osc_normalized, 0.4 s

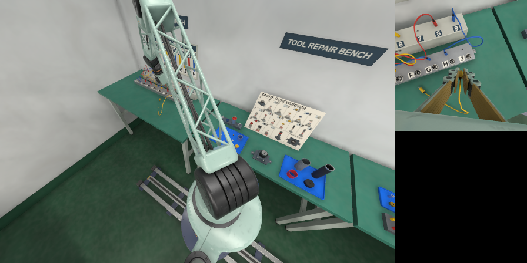R 758 -554 954, -13 -30 -94, -90 44 -2, 12. Base. Camera 23 147 1648, 36 -52 -78, -82 -57 0

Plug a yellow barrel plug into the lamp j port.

[-0.213, -0.166, -0.013, 0.330, -0.194, -0.213, 1.00, 0.000, 0.000, 0.000]
